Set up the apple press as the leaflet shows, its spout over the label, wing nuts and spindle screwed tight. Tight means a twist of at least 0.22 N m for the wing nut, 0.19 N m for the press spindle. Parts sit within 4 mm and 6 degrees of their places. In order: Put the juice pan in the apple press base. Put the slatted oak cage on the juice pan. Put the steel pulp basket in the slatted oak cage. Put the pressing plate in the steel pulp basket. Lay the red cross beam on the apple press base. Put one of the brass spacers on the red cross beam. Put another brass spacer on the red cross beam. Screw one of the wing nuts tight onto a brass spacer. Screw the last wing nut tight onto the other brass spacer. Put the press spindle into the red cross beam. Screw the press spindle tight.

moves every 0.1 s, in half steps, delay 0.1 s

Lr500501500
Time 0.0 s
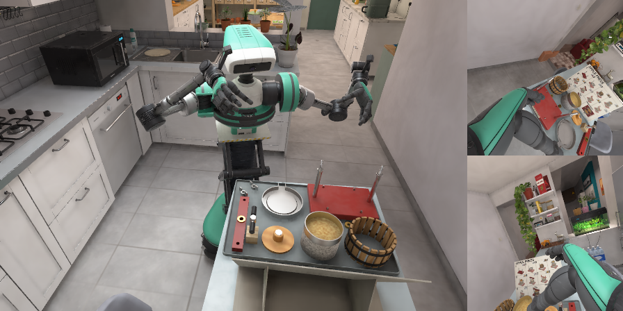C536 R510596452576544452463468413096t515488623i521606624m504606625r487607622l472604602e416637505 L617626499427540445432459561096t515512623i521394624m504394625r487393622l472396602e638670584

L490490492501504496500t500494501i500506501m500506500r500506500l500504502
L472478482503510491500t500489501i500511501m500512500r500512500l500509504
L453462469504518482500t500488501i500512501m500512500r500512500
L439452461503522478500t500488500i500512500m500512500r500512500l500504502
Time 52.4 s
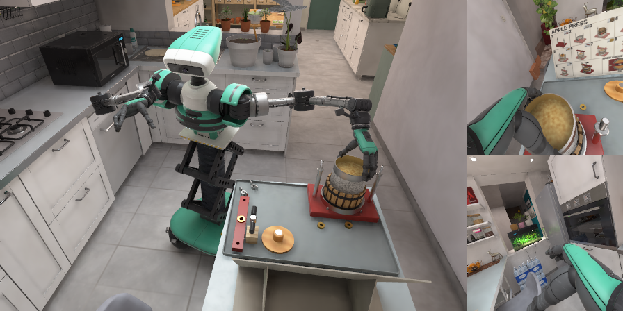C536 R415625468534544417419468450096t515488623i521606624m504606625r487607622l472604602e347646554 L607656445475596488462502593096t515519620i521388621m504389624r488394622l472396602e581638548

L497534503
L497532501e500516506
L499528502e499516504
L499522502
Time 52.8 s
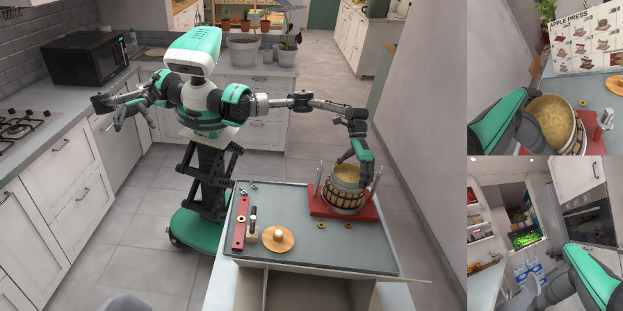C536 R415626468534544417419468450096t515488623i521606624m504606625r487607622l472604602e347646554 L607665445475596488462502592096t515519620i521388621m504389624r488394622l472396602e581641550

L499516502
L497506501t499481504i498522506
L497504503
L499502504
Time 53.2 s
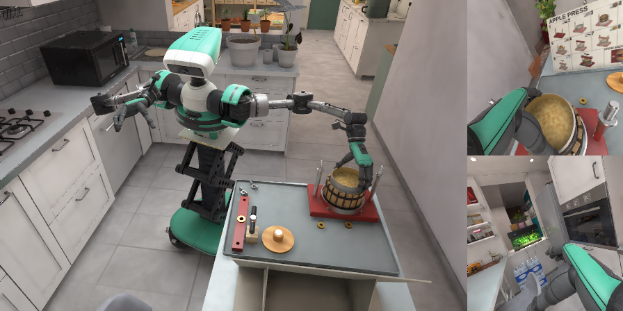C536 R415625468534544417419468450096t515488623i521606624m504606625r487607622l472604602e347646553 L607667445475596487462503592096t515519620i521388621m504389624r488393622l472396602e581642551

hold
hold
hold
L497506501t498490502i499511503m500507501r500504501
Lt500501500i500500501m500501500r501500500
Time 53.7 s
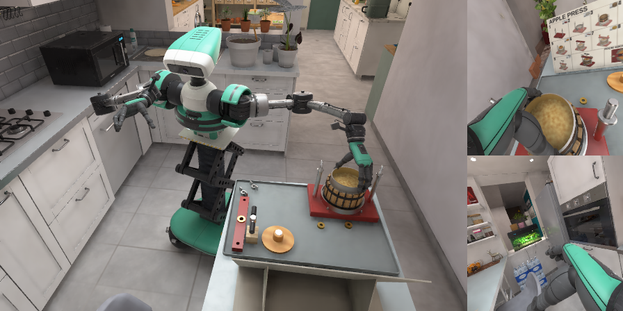C536 R414625469534544417419468450096t515488623i521606624m504606625r487607622l472604602e347646553 L607667445476596487462503592096t515519620i521387620m504388624r489393622l472396602e581643551

Li500499500m500499500r500499500l500499499
Lt500502499i500501500m500499500r500499499l500498499
L501502498t500502498i500499498m500499498r500498499l500497498
L500502500t500503498i500496498m500498498r500497498l500495497
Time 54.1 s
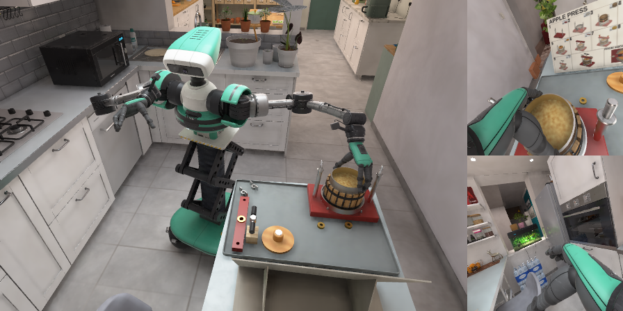C536 R414626469534544417419468450096t515488623i521606624m504606625r487607622l472604602e347646553 L607667445475596487462503592096t516522618i521383619m504386623r489391621l472395602e581643551

L499500502t499506495i500494493m500492493r500490493l500489492
L499494502t501510492i500489487m500491492r499484488l499486488
L500476500t500508493i500492491m500491492l499489490
L501458498i500496497m500494495r499492494
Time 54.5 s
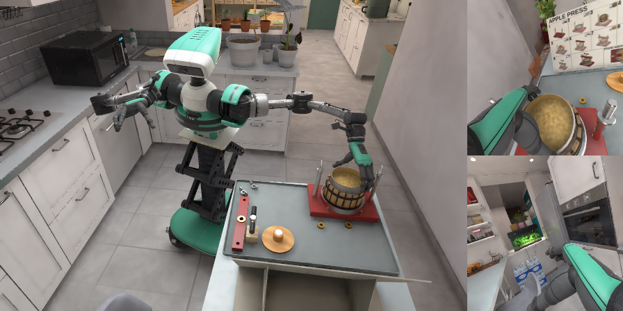C536 R414625469534544417419468450096t515488623i521606624m504606625r487607622l472604602e347646553 L607665446475596488462502592096t516532611i521374609m504377614r488376610l472383592e581642550

L498448499l499496496
L498450499l499496496
L500470500
hold
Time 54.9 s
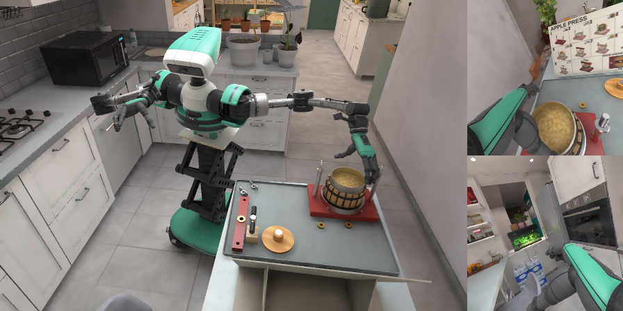C536 R414625469534544417419468450096t515488623i521606624m504606625r487607622l472604602e347646553 L606656445475596488462502593096t516533610i521374610m504374612r487373608l470378587e581639548

L500498500
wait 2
L500500500t499498502i499503503m500507502r500502501
Lt500493506i497509508m500538504r500524508l500506506
Lt501487510i496516511m501569487r500564500l504542519
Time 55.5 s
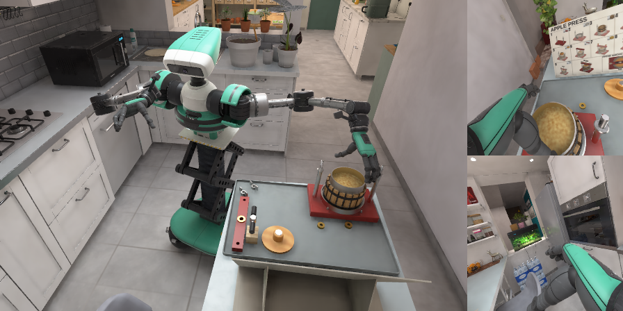C536 R414625469534544417419468450096t515488623i521606624m504606625r487607622l472604602e347646553 L606656445475596488462502593096t515528614i519379616m504401616r487390614l471383592e581639548

Lt498483510i496518510m502566468r502576472l507574502
Lt500487507i497512506m502539464r503553454l508570466
Lr502521462l505536456
Lt501497501r501505483l502507475
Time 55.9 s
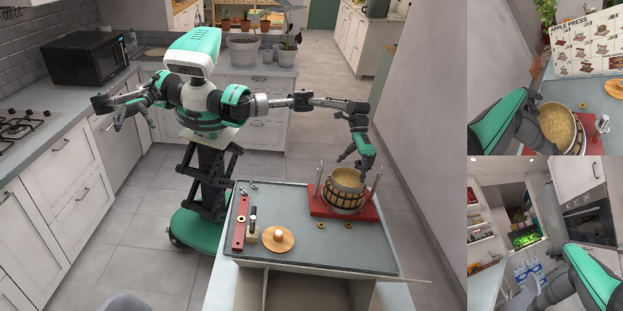C536 R414625469534544417419468450096t515488623i521606624m504606625r487607622l472604602e347646553 L606656445475596488462502593074t515513623i515394623m506455580r490458572l479461569e581639548

Lm500501495r500501495
Lm500501496r500500498l500500498
Lr500500498l500500498
Ll500500498
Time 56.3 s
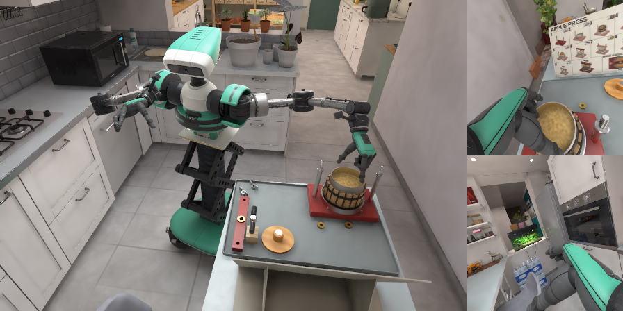C536 R414625469534544417419468450096t515488623i521606624m504606625r487607622l472604602e347646553 L606656445475596488462502593072t515512623i515394624m506457574r490460566l479461561e581639548

Ll500500498
L500494500t500491502i500508502
L498472499499496502500t500486502i500514502
L493448496499490504500t500485501i500515501
L479430489497482508500t500489500i500511500
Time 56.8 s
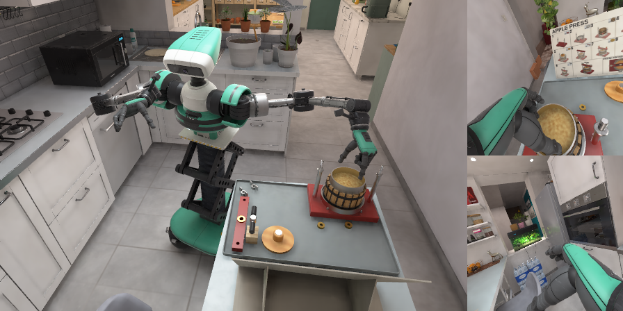C536 R415625469534544417419468450096t515488623i521606624m504606625r487607622l472604602e347646553 L606651445474596486459502591051t515499625i515409626m506457574r490460566l478461560e581637547

L460428476494474511500t500490500i500510500
L438450464494468513500t500498500i500501500
L422480455492468512500t500490500i500509500m500500498r500500499l501500498
L415508450492468512500t500499500i500502500m501500500r501500500l501500500
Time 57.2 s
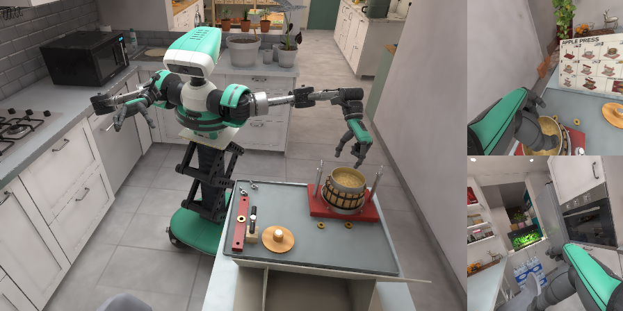C536 R414625469534544417419468450096t515488623i521606624m504606625r487607622l472604602e347646553 L594641437470592476441502581039t515490625i515417626m506457574r490460566l479461560e581633546

L416526448490468511500t500498500i500503500m500500501r500500501
L417540451490468511500t500494499i501508499m500500501r499500500l500499500e502496488
L419546454490468511500t501482497i502518497m500500497r500500497l500500498
L420548454488468511500t500500499i500499500m500500499r501500500l499500500
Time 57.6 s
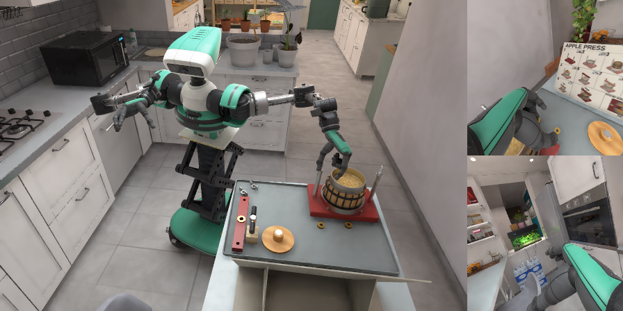C536 R414625469534544417419468450096t515488623i521606624m504606625r487607622l472604602e347645554 L574649425470587461422501562018t516477623i516432624m506457573r490460564l479461558e581631543

L422550455489468509500t500506501i499491501m500500501r500500501l500500501
L420550454487468508500t499509501
L420552454487468508500
L424556457487468508500
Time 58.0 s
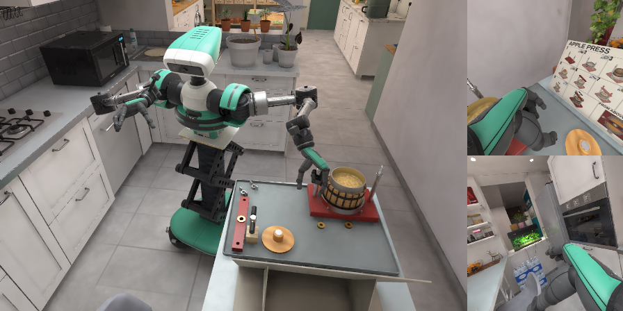C536 R414625469534544417419468450096t515488623i521606624m504606625r487607622l472604602e347646554 L558660415476582447410501543033t515486624i515420626m506457574r490460566l479461560e580630532

L427560459487468506500
L429564459485468506500
L434570463485468506500
L446570471488472504500
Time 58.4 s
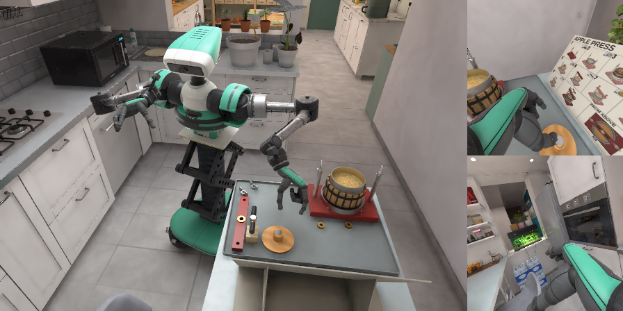C536 R414625469534544417419468450096t515488623i521606624m504606625r487607622l472604602e347646554 L545673407485576437403500524033t515487624i515420626m506457574r490460566l479461560e577635514

L460566480489478501500
L479554489494488500500
L489540494
L498520499
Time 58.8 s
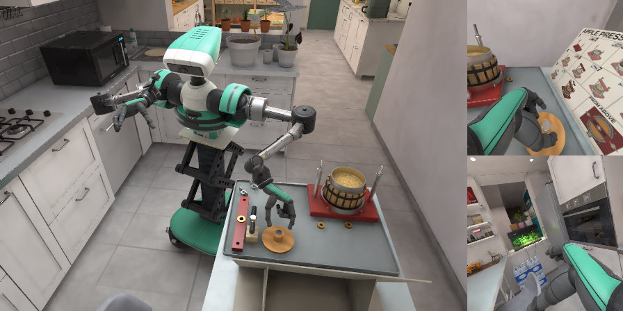C536 R414625468534544417419468450096t515488623i521606624m504606625r487607622l472604602e347646554 L540685404491573432401501514033t515487624i515420626m506457574r490460566l479461560e573640504

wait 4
L500500500
hold
L501500498
hold
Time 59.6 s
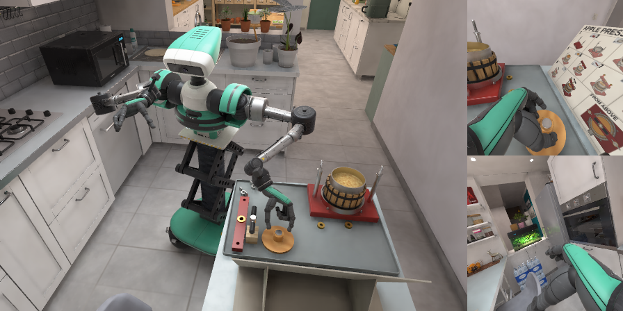C536 R414625469534544417419468450096t515488623i521606624m504606625r487607622l472604602e347646554 L540686404491573432401500514033t515487624i515420626m506457574r490460566l479461560e573640504

hold
L500502500
L499510502
L499520502
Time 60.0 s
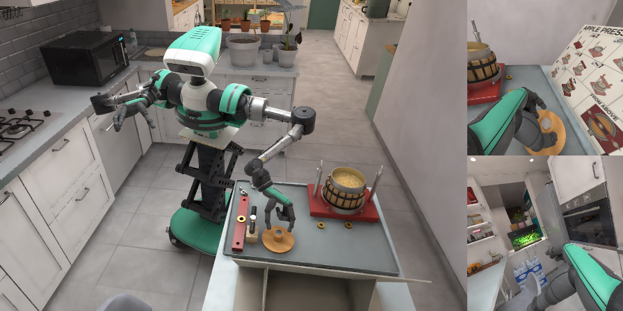C536 R414625469534544417419468450096t515488623i521606624m504606625r487607622l472604602e347646554 L540687404491573432401501514033t515487624i515420626m506457574r490460566l479461560e573640504

L500528500
L500530500499498502500
L500526500
L500520500
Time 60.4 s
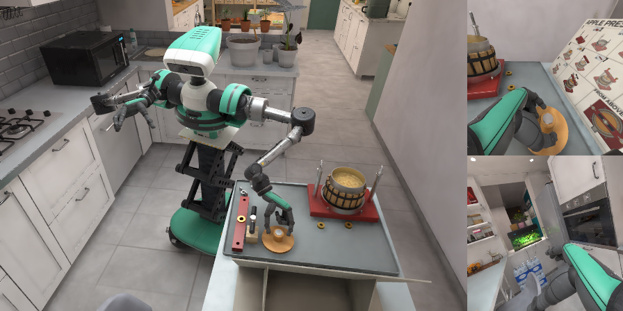C536 R414625468534544417419468450096t515488623i521606624m504606625r487607622l472604602e347646554 L540692404491572432401500513033t515487624i515420626m506457574r490460566l479461560e572641503

hold
L499504502
hold
hold
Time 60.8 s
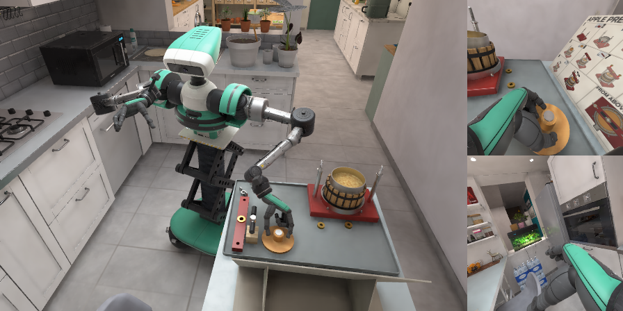C536 R414625469534544417419468450096t515488623i521606624m504606625r487607622l472604602e347646554 L540694404491572432401500513033t515487624i515420626m506457574r490460566l479461560e572641503

Lt500496500i500503500
Lt500494500i500505500
Li500505500
Lt500496500i500505500
Lt500496500i500506500
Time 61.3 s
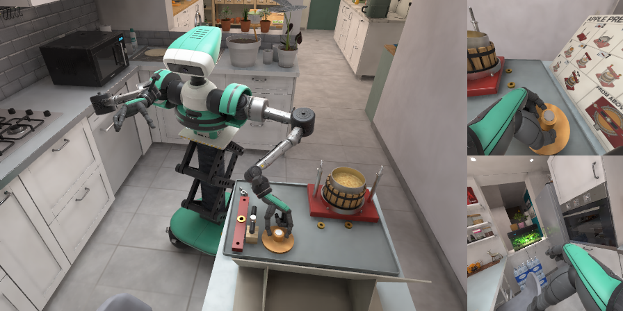C536 R414625469534544417419468450096t515488623i521606624m504606625r487607622l472604602e347646554 L540694404491572432401500513024t515480624i515426626m506457574r490460566l479461560e572641503

Li500506500
Lt500497500i500506500
Lt500496500i500506500
Lt500501500i500502499
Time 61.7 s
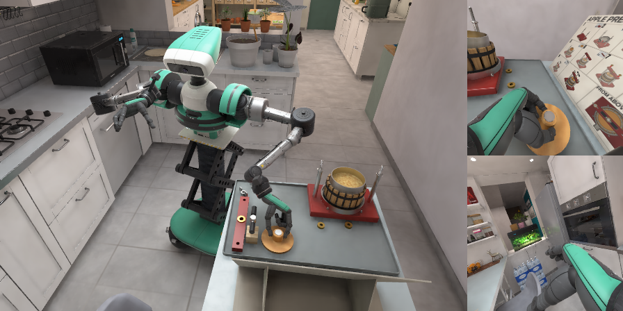C536 R414625469534544417419468450096t515488623i521606624m504606625r487607622l472604602e347646554 L540694404491572432401500513019t515478624i515431626m506457574r490460566l479461560e572641503

Lt500495499i500507498m500500499r500500499l500500499
Lt501489498i502512497m500500497r500500497l500500497
Lt501485497i502514497l501500497
Lt501485497m500500497r500500497
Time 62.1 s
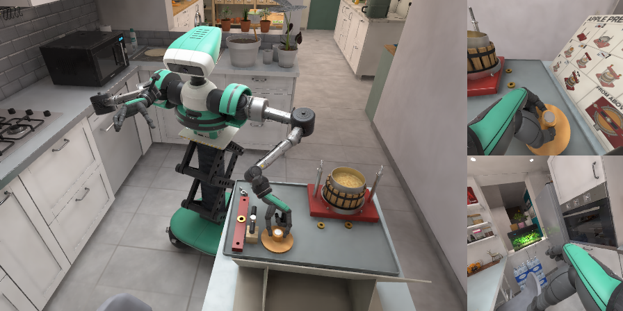C536 R414625468534544417419468450096t515488623i521606624m504606625r487607622l472604602e347646554 L540694404491572432401500513018t515478624i516433625m506456572r490460563l479461557e572641503

Li502514496m500500497r500500497l501499498
Lt501485497m500500497l501500498
Lm500500497r500500497l500500498
Li501514496m500500497l500500498
L502494501m500500497r500499497l500500498
L502474501
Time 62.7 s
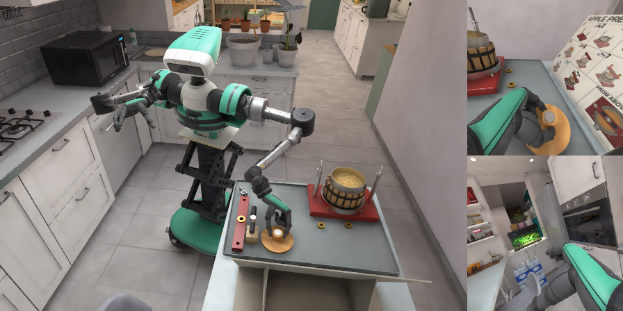C536 R414625469534544417419468450096t515488623i521606624m504606625r487607622l472604602e347646554 L540694404491572432401500513018t515477624i515433625m507456567r490460559l479460554e572641503

L500446500m500500497r500499498l500499498
L499420502
L503402503
L510396508m500499499r500499499l500499499
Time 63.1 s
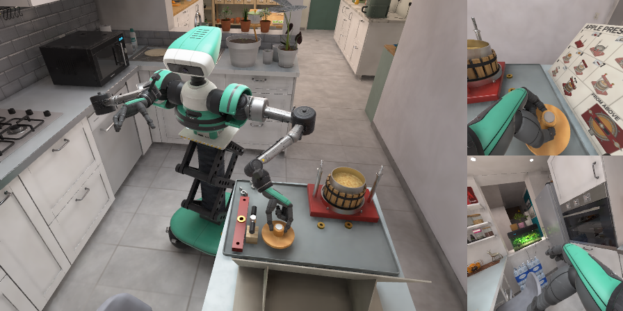C536 R414625468534544417419468450096t515488623i521606624m504606625r487607622l472604602e347646554 L540679404491572432401500513018t515478624i515433625m507456563r490459557l478459552e573639505

L517396512
L526400517e513492525
L535404522r499499499e513494530
L547410529
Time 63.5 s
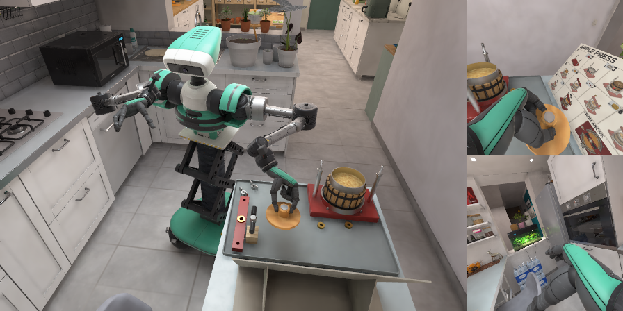C536 R414625468534544417419468450096t515488623i521606624m504606625r487607622l472604602e347646554 L545658407491572432401499513018t515478624i515433625m507455563r490458556l478458551e575637510

L557418536
L566430541499502497500
L573440546
L580450550500500500500
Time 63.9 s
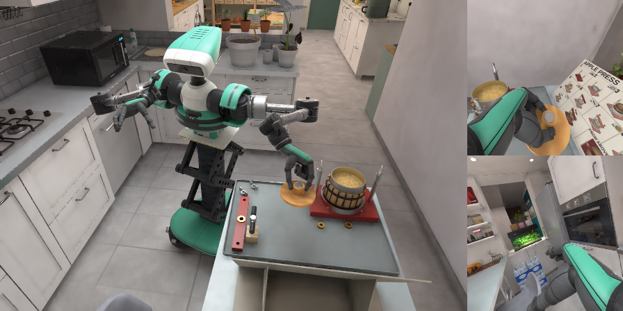C536 R414625468534544417419468450096t515488623i521606624m504606625r487607622l472604602e347646554 L557644414491572431401501514018t515478624i515433625m507455563r490457556l478458551e579634523

L583458553
L585468554e509504575
L585472554
L587478555
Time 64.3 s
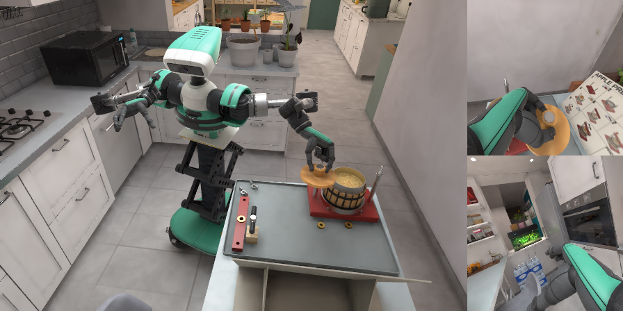C536 R414625469534544417419468450096t515488623i521606624m504606625r487607622l472604602e347646554 L576635427491572431401501514018t515478624i515433625m507455563r490457556l478458551e581634539

L589484555
L589496555
L587508555
L580532550
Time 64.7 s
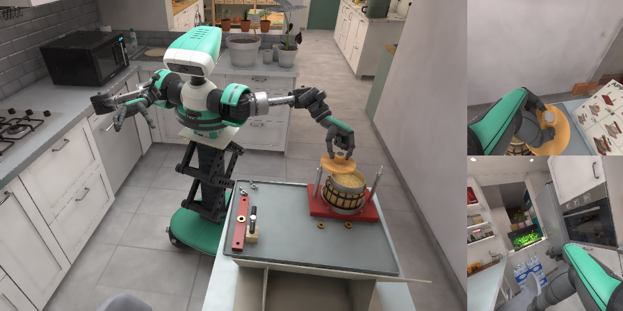C536 R414625469534544417419468450096t515488623i521606624m504606625r487607622l472604602e347646554 L595633439491572431401501514018t515478624i515433625m507455563r490457556l478458551e580637553

L569554545
L549568531e488536547
L528570518
L512560508
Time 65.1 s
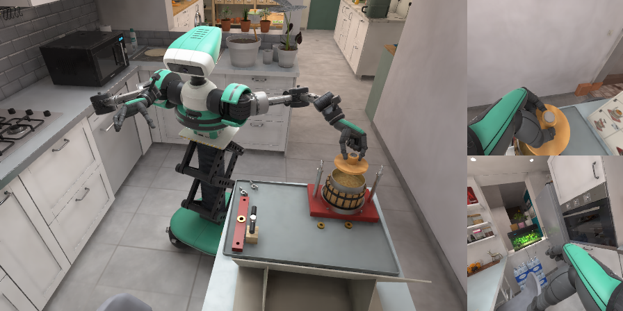C536 R414625469534544417419468450096t515488623i521606624m504606625r487607622l472604602e347646554 L606645445491572431401501514018t515478624i515433625m507455563r490457556l478458551e578643563

L503542503
L499522502
hold
hold
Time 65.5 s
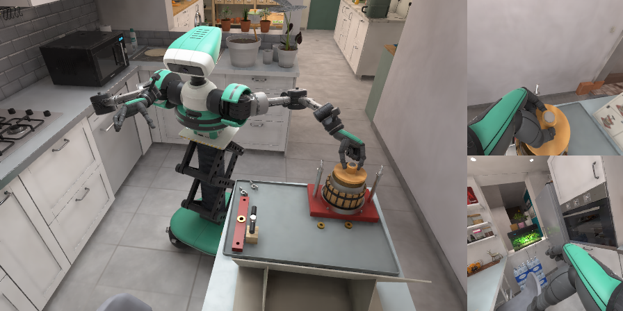C536 R414625469534544417419468450096t515488623i521606624m504606625r487607622l472604602e347646554 L607653446492572431401501514018t515478624i515433625m507455563r490457556l478458551e577644564

hold
L500500500
L499504502498500499500
L501506503497500501500
L501508504497500501500
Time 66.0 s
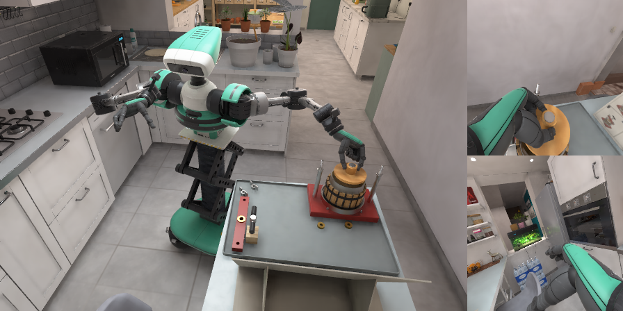C536 R414625468534544417419468450096t515488623i521606624m504606625r487607622l472604602e347646554 L607653446492572431401502514018t515478624i515433625m507455563r490457556l478458551e577645565

L499508504
L499508502
L500510500
L500510500
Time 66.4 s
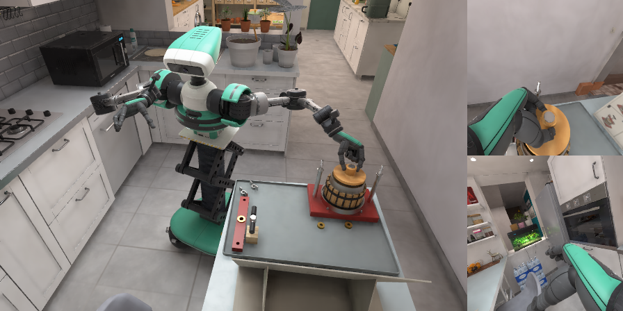C536 R414625469534544417419468450096t515488623i521606624m504606625r487607622l472604602e347646554 L608655447491571430401501514018t515478624i515433625m507455563r490457556l478458551e577646566

L500510500
L500510500
L499510502
L499510502
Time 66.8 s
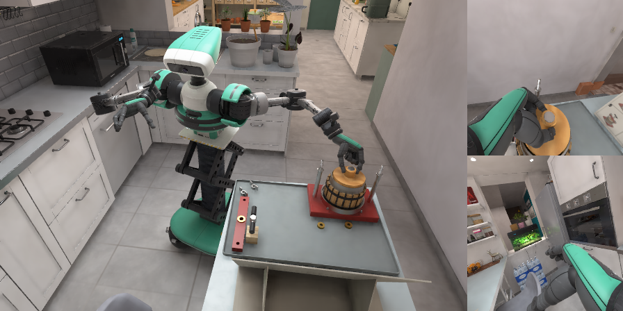C536 R414625469534544417419468450096t515488623i521606624m504606625r487607622l472604602e347646554 L608658447491571430401501513018t515478624i515433625m507455563r490457556l478458551e576646566

L500510500
L500510500
L500510500
L499510502
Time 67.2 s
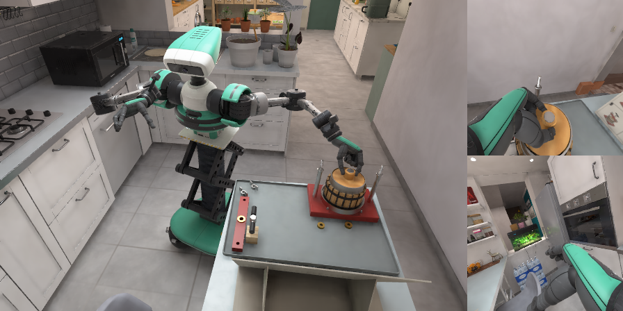C536 R414625469534544417419468450096t515488623i521606624m504606625r487607622l472604602e347646554 L608660446491571430401501514018t515478624i515433625m507455563r490457556l478458551e576647567

L499510502
L500510500
L500508500
L500508500
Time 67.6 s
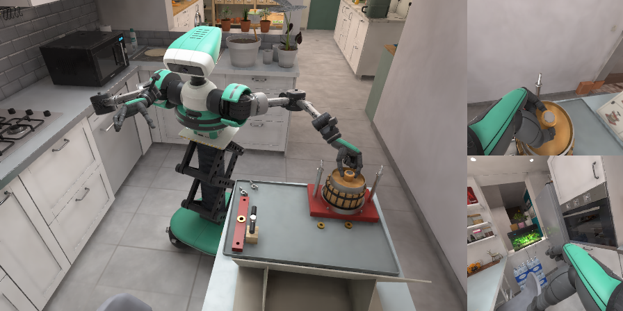C536 R414625469534544417419468450096t515488623i521606624m504606625r487607622l472604602e347646554 L608663447492571430401501513018t515478624i515433625m507455563r490457556l478458551e576647567

L500508500
hold
Lt500484496i502513497
L500500500
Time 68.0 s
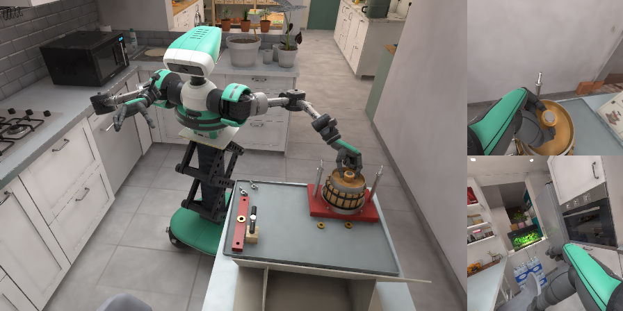C536 R414625469534544417419468450096t515488623i521606624m504606625r487607622l472604602e347646554 L608663447492571430401502513018t516477624i515433625m507455563r490457556l478458551e576647567

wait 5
L500502500t500491498i501509498
Lt500498500i500502500
Lt500501500i500499500
Lt500501500i500498500
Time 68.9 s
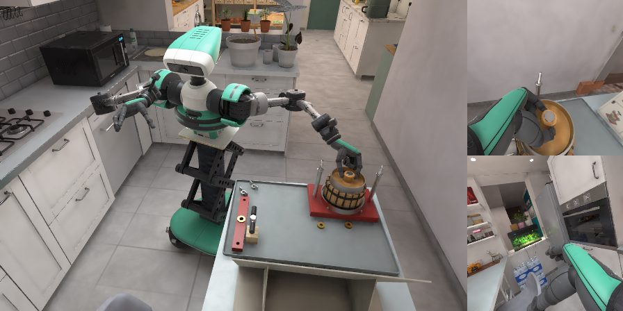C536 R414625469534544417419468450096t515488623i521606624m504606625r487607622l472604602e347646554 L608663447492571430401501513020t515478624i515431626m507455563r490457556l478458551e576647567

L501500498t500502500i500498500
L501494498t500502500i500498500
L500484500t500507500i500492500m500501503r500501502l500501502
L499476502t500506500m500501507r500501503l500501503
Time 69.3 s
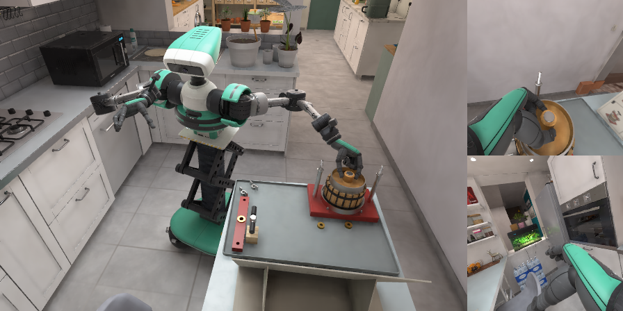C536 R414625469534544417419468450096t515488623i521606624m504606625r487607622l472604602e347646554 L608661447492571430401501513028t515483624i515425626m507456565r490458557l478459552e576647567

L500472500t500503500m500502507r500502507l501502506
L498476499m500500506l501501504
L500484500t500499500m500499505r500500503l500499503
Lr500500502l500500502
